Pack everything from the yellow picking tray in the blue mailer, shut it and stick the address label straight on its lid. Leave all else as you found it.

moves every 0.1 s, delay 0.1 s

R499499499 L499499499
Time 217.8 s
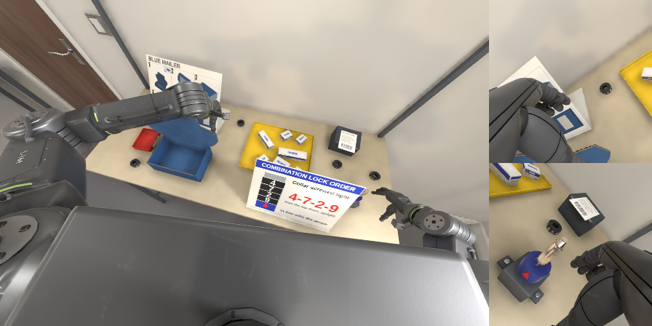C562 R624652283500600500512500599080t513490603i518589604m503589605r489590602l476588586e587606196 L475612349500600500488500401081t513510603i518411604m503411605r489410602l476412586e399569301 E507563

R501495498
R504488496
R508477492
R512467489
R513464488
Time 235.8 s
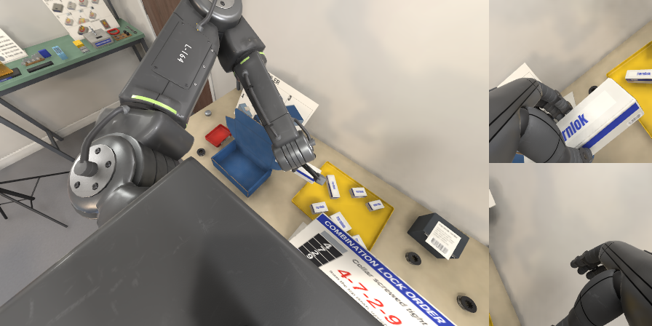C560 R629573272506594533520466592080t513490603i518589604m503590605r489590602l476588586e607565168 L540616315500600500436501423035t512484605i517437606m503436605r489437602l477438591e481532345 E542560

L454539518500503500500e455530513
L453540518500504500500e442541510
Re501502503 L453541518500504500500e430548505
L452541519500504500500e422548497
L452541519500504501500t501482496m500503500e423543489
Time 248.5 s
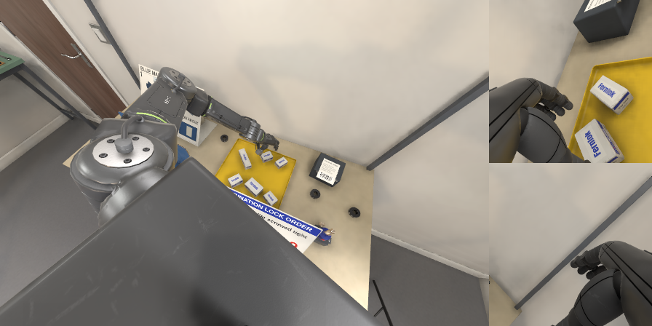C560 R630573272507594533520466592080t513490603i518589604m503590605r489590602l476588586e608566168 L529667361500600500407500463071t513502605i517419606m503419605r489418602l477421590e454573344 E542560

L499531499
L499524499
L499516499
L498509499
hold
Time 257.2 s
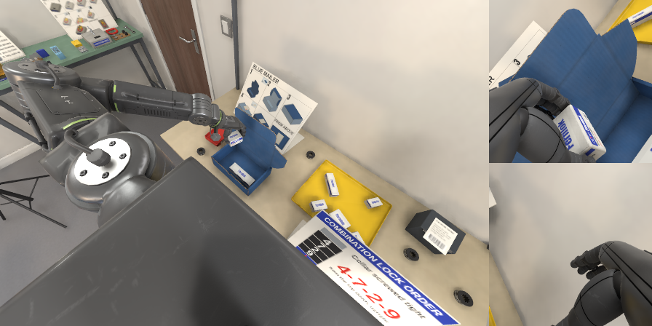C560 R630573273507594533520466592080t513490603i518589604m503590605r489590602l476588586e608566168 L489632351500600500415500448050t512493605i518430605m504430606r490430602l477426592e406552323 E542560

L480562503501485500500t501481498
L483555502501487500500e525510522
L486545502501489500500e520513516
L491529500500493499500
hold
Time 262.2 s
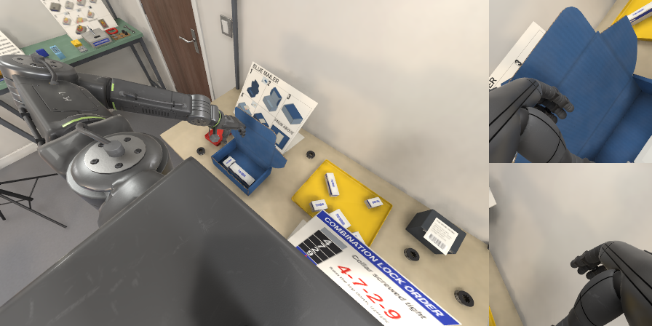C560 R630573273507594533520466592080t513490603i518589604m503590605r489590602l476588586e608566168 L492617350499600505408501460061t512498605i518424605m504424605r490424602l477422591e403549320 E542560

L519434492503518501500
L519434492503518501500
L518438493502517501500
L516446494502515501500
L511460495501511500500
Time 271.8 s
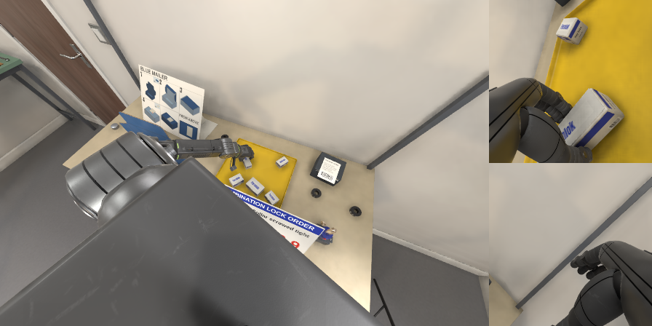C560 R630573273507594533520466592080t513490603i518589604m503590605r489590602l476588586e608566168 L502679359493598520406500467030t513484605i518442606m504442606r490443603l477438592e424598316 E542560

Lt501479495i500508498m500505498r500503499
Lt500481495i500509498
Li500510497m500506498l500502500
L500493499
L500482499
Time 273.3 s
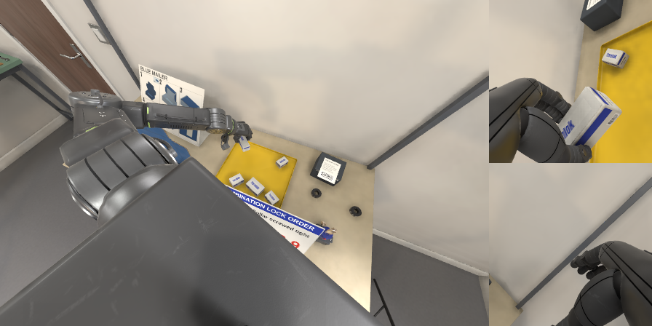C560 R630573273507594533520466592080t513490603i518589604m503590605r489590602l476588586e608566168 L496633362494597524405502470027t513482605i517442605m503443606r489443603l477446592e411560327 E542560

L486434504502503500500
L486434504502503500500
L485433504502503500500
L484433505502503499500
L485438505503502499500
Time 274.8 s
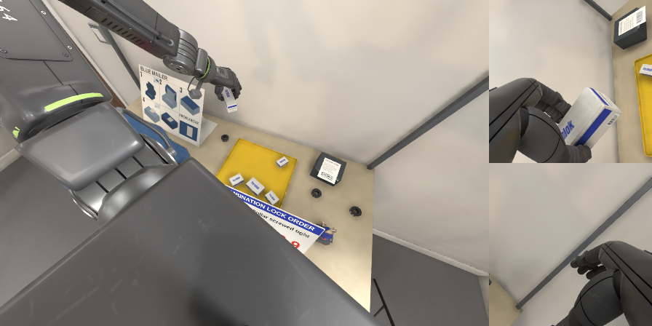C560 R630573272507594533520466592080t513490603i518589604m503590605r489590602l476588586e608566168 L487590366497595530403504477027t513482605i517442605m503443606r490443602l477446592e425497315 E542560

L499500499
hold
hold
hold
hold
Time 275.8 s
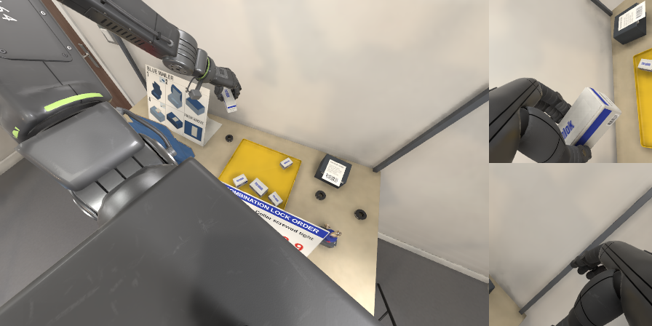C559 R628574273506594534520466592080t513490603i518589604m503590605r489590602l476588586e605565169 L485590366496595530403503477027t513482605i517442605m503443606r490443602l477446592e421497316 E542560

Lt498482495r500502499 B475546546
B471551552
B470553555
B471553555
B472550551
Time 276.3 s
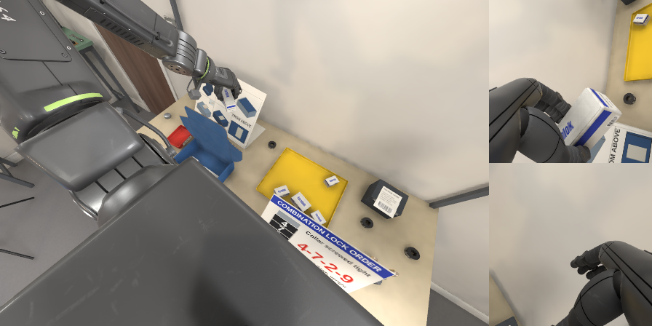C560 R630573272507594533520466592080t513490603i518589604m503590605r489590602l476588586e609565167 L487591365497595530403504477027t512482604i517442605m503442606r489443602l477446592e426497314 E542560

B475544545
B480536537
B486526527
B493515516
hold
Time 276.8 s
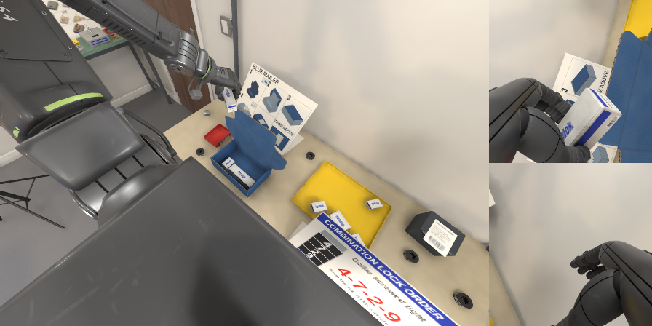C560 R631572272507594533520466592080t513490603i518589604m503590605r489590602l476588586e611566167 L488591365498595530403505477027t511482604i517442605m503442606r489443602l477446592e428497314 E542560

hold
hold
hold
hold
hold
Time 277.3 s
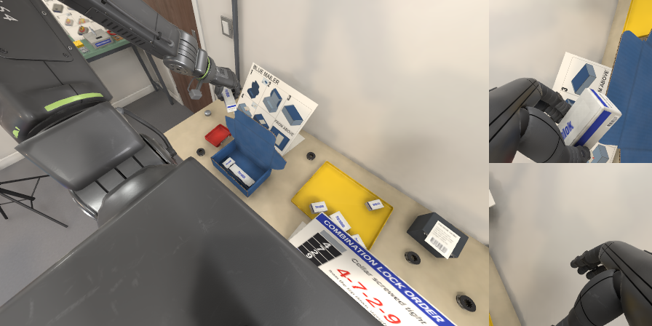C560 R629573273506594533520466592080t513490603i518589604m503590605r489590602l476588586e607565168 L486591366497595530403504477027t511482604i517442605m503442606r489443602l477446592e424497315 E542560

hold
Lt500481495r500502500
hold
hold
hold
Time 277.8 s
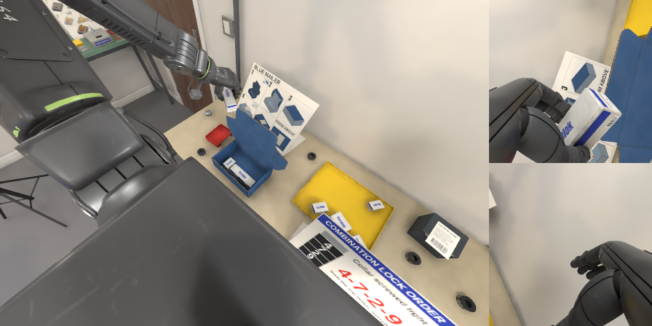C560 R630573273506594533520466592080t513490603i518589604m503590605r489590602l476588586e608566168 L487591366497595530403504477027t511482604i517442605m503442606r489442602l477446592e425497315 E542560

hold
hold
L500509494500498500500
L503521489499495500500
L506536482498492500500
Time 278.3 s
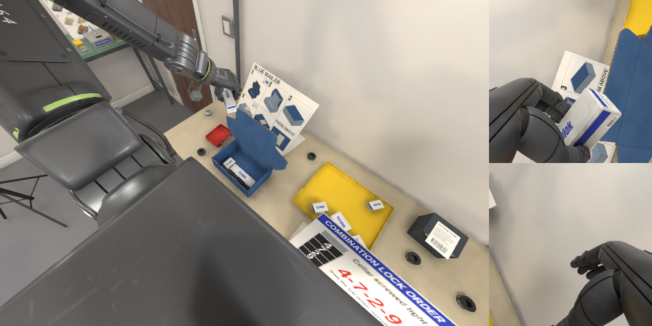C560 R630573273506594533520466592080t513490603i518589604m503590605r489590602l476588586e608566168 L487593365496596529403504475027t511482604i517442605m503442606r489442602l477446592e420502316 E542560

L507546478498490500500
L509551475498489500500t501481495m501506498r501503499l499501499
L511553473498489500500
L513553472498488500500
L513553472498488500500r500503499l501500500
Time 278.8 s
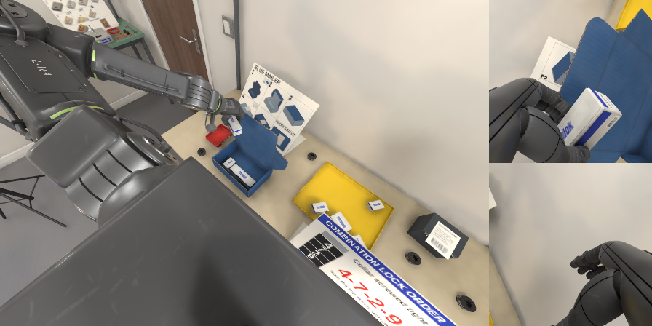C560 R630573273507594533520466592080t513490603i518589604m503590605r489590602l476588586e609566168 L491617353491597524409502458027t512482604i517442605m504442606r490443602l476447591e408536324 E542560

L511553473498488500500
L509553473498488500500
L509554473498488500500
L509554472498488499500
L509554472498488500500
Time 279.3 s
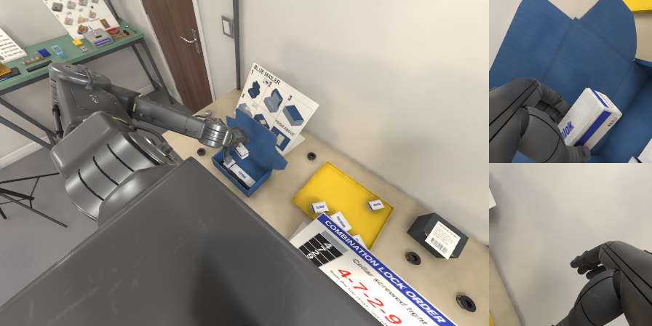C560 R630573272507594533520466592080t513490603i518589604m503590605r489590602l476588586e608566168 L495638343488597520417501444027t512482604i517442605m504442606r490443602l477447591e412563328 E542560

L509553473498489500500t502481495
L508546476498490500500
L506537481498492500500
L503523487499495500500
hold
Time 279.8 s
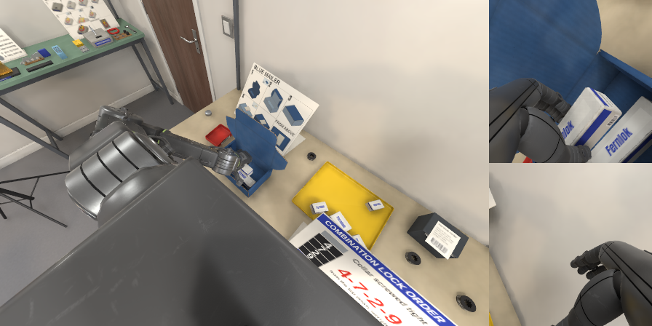C560 R630573273507594533520466592080t513490603i518589604m503590605r489590602l476588586e608566168 L498657334485598515426499433027t513482604i517442605m504442606r490443602l477447591e418583323 E542560

hold
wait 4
L499499500
L499500501
hold
hold
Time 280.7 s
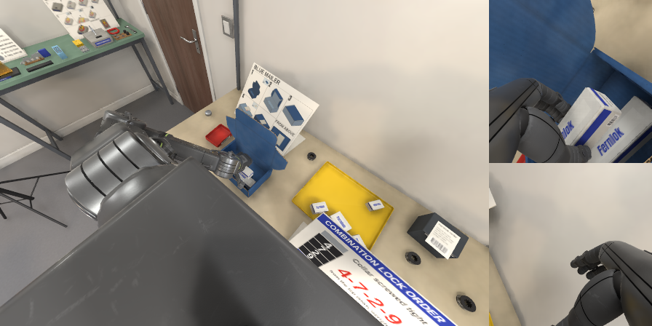C560 R630573273507594533520466592080t513490603i518589604m503590605r489590602l476588586e608566168 L498658334485598515426499433027t513482604i517442605m504442606r490443602l477447591e418584323 E542560

hold
L500505500
L500511500
L500521500
L500527499
L500526499
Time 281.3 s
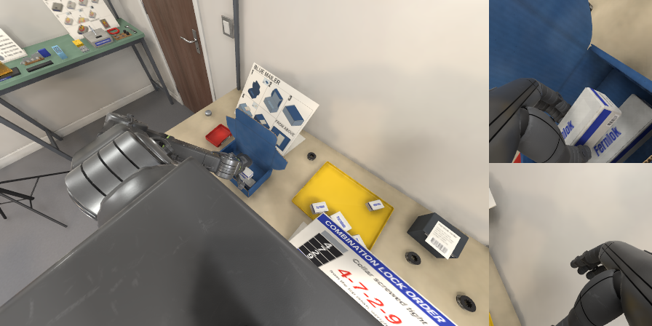C560 R630573273507594533520466592080t513490603i518589604m503590605r489590602l476588586e608566168 L498662335485598515426499433027t513482604i517442605m504442606r490443602l477447591e419587321 E542560

L499520499
L499514499
L499509499
L499505499
hold
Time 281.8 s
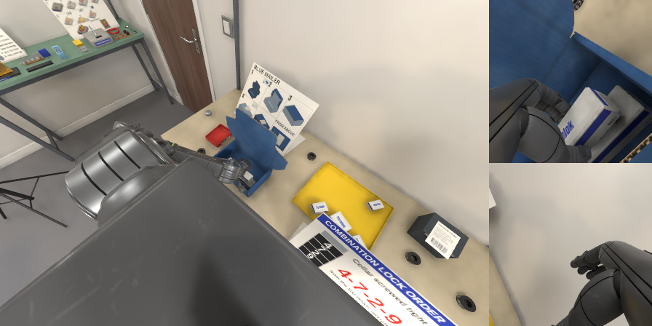C560 R630573273507594533520466592080t513490603i518589604m503590605r489590602l476588586e608566168 L498670334485598515426499433027t513482604i517442605m504442606r490443602l477447591e421591319 E542560

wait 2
Lt500486497i500507498m500504498r500501500
Lt500495499i500503499m500501499
Lt500501500i500499500m500499500r500499500
Lt500501500i500499500m500499500r500499500l500498500
Lt500501500i500498500m500498500r500498500l500497500
Lt500502500i500498500m500497500r500497500l500496500
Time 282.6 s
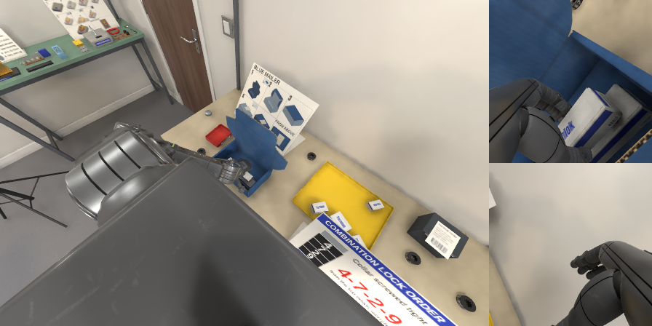C560 R630573273507594533520466592080t513490603i518589604m503590605r489590602l476588586e608566168 L498670334485598515426499433032t513484605i517440605m504440605r490441602l477445591e421591319 E542560

Lt500505500i500495500m500494500r500494500l500493500
Lt500504500r500494500l500490500
Lt500501500r500496500
Ll500494500
hold
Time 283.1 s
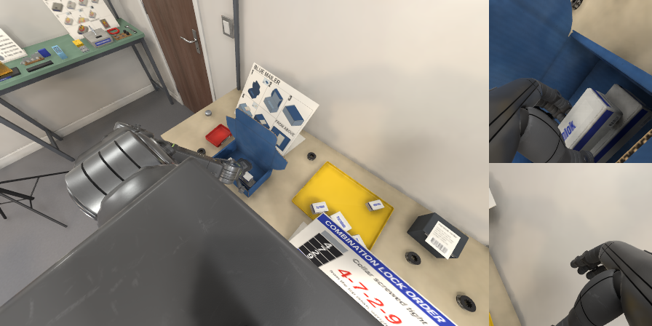C560 R630573273507594533520466592080t513490603i518589604m503590605r489590602l476588586e608566168 L498670334485598515426499433040t512487605i517435605m504435606r490435602l477434592e421591319 E542560

Lt500499500
L500498500
L500487500
L500475499
L502462498
L505456496499497500500
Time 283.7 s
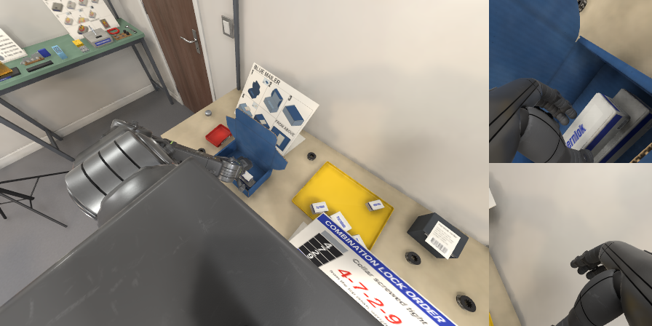C560 R630573273507594533520466592080t513490603i518589604m503590605r489590602l476588586e608566168 L499663334485598515426499432039t513486605i517435605m504435606r490435602l477433592e419588321 E542560

L509461495496491501500
L511470494494485502500
L511481494494485502500
L509489494495489502500e515511503
L508493495496492502500e515503510
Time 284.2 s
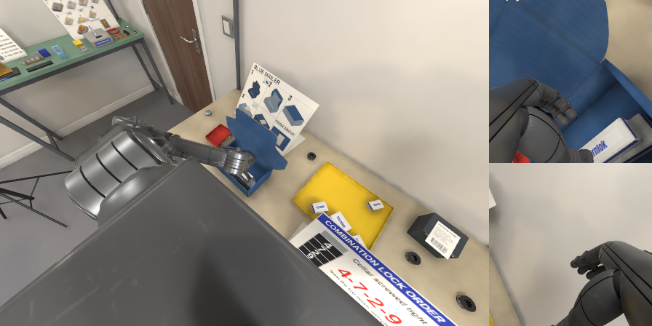C560 R630573273507594533520466592080t513490603i518589604m503590605r489590602l476588586e608566168 L503652332482598506438493422039t513486605i517435605m504435606r490435602l477433592e423589323 E542560

L507494496497493501500e518493518
L510495494497494500500e525481530
L510495494497494500500e534466541
L506494496497493501500e542452547
L503492498496490502500e549444545
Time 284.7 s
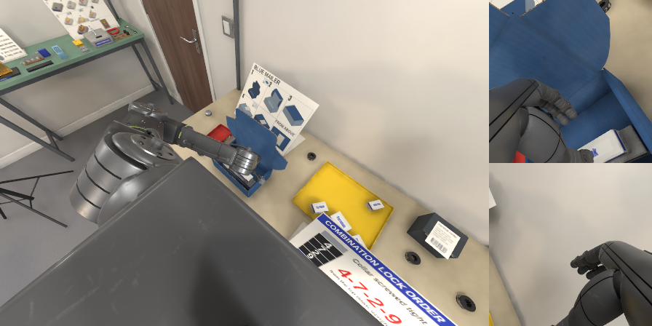C560 R630573273507594533520466592080t513490603i518589604m503590605r489590602l476588586e608566168 L507650329481598500446489417039t513486605i517435605m504435606r490435602l477433592e435580336 E542560

L503491499495487503500e551446537
L506489498495485503500e551455527
L509486496494482504500e550460520
L512481492493480504500e549461515
L516472486493480503500e553455510
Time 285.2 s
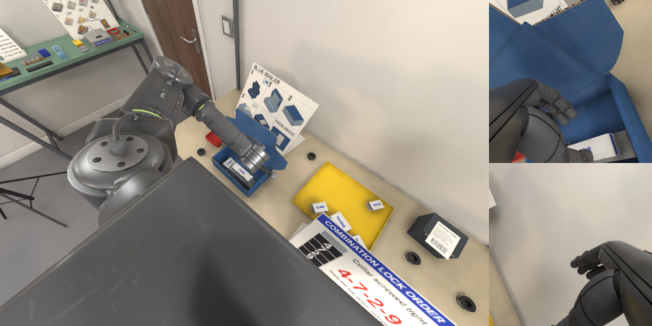C560 R630573272507594533520466592080t513490603i518589604m503590605r489590602l476588586e608565168 L511644327479597486469480407039t513486605i517435605m504435606r490435602l477433592e455561347 E542560

L519463480495481503500e555448507
L518452475497483502500e557440499
L516445470498484502500e552435493
L513440466499485502500e548431485
L511441465500485502500e544430478
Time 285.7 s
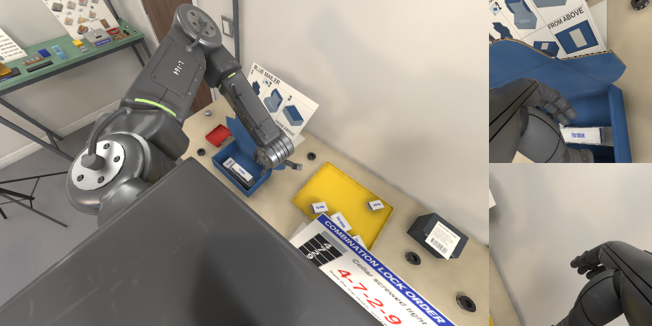C560 R629573272507594533520466592080t513490603i518589604m503590605r489590602l476588586e608565168 L518623315482596478493476403039t513486605i517435605m504435606r490435602l477433592e476537346 E542560

L508449467500484501500e537436474
L505459472500481501500e530444472
L503469477500479500500e525452471
L503475480500477499500e521457470
L502478481500476499500e518460469
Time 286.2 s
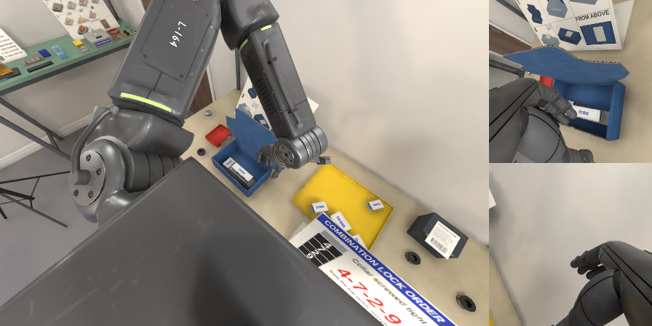C560 R630573272506594533520466592080t513490603i518589604m503590605r489590602l476588586e608566168 L521608306488596475518478404039t513486605i517435605m504435606r490435602l477433592e489513335 E542560

L502479481500476499500e515462467
L502479481501476498500e512466469
L502479480501476498500e507475476
L502480480501475498500e503483483
L502481480500476498500e502483482
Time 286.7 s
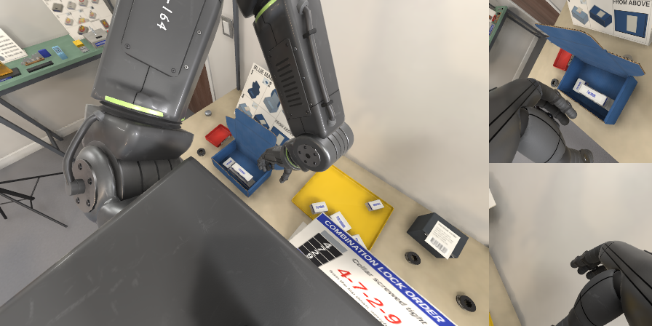C560 R629573273506594533520466592080t513490603i518589604m503590605r489590602l476588586e608566168 L522599299500597476551479416039t513486605i517435605m504435606r490435602l477433592e493500323 E542560

L502481480500476498500e504473468
L502481480500476498500e505465455
L502480479501476498500e503465448
L502480478501476498500e500469449
L502480479500476498500e498474453
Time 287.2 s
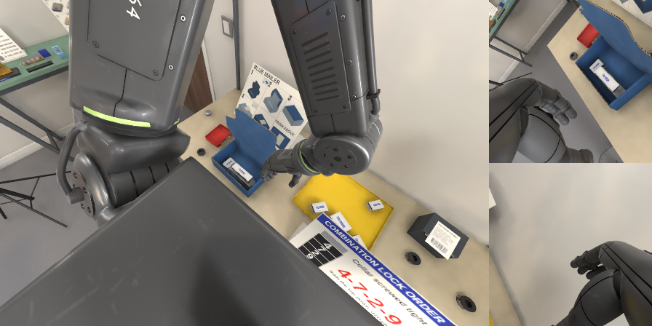C560 R629573272506594533520466592080t513490603i518589604m503590605r489590602l476588586e608565168 L523591291511597480576479439039t513486605i517435605m504435606r490435602l477433592e494486306 E542560

L502481480500476498500e496479456
L502484483500479498500e496484462
L501487486500483499500e496489470
L500492490499489499500e498493482
hold
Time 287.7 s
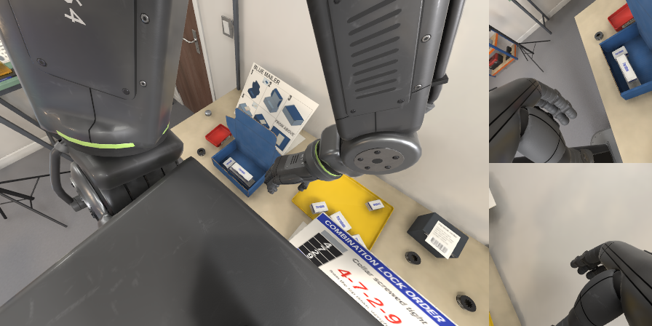C560 R629573273506594533520466592080t513490603i518589604m503590605r489590602l476588586e608566169 L525584284518597485590477464039t513486605i517435605m504435606r490435602l477433592e492479290 E542560

L499498498
hold
hold
hold
hold
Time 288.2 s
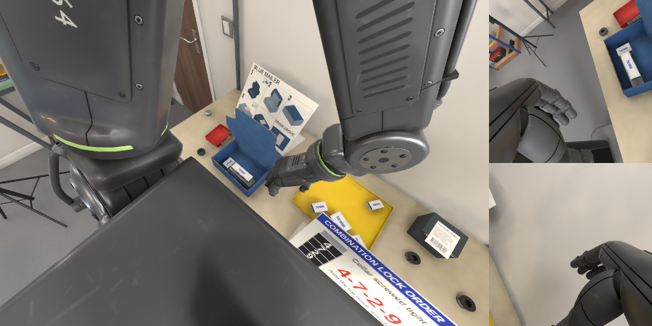C560 R629573273506594533520466592080t513490603i518589604m503590605r489590602l476588586e608566168 L525584284519597485591477465039t513486605i517435605m504435606r490435602l477433592e491479290 E542560

L497500499
hold
hold
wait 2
B503495495
B507485485
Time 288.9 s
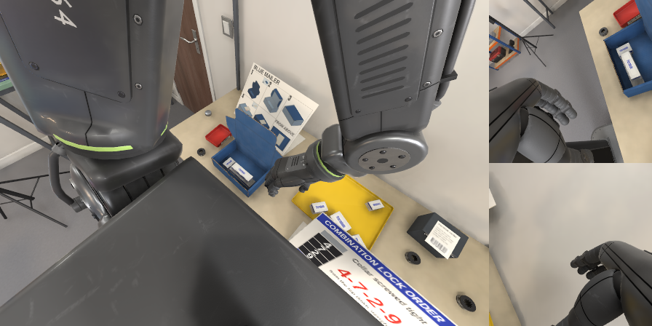C560 R630573273507594533520466592080t513490603i518589604m503590605r489590602l476588586e609566168 L525584284519597484591477465039t513486605i517435605m504435606r490435602l477433592e492479289 E542560

B512474475
B516465467
B519457460
B521451454
B522448451
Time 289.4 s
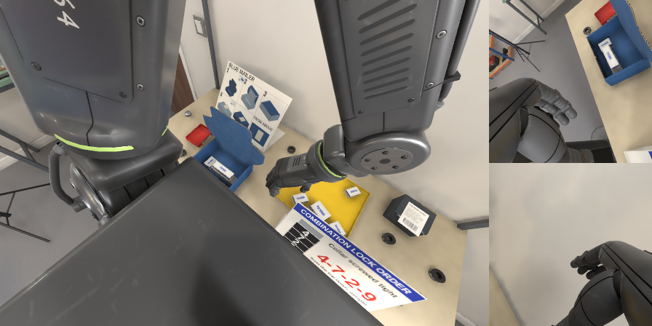C560 R630573272507594533520466592080t513490603i518589604m503590605r489590602l476588586e610566165 L525584284519597484591477465039t513486605i517435605m504435606r490435602l477433592e497479288 E542560

B523447450
B522449451
B520452454
B518458460
B516466467
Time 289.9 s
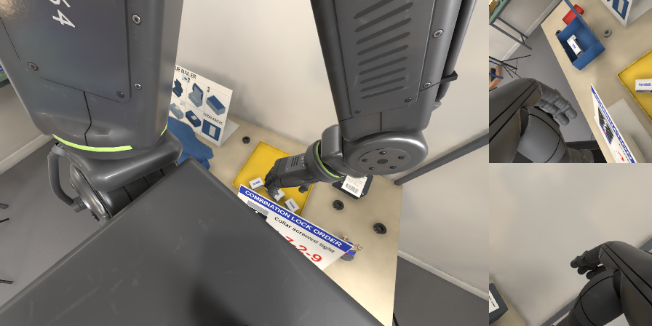C559 R629573273506594534520466592080t513490603i518589604m503590605r489590602l476588586e608565166 L524584284518597485591477465039t513486605i517435605m504435606r490435602l477433592e493479289 E542560

B512475476
B506486486
hold
hold
hold
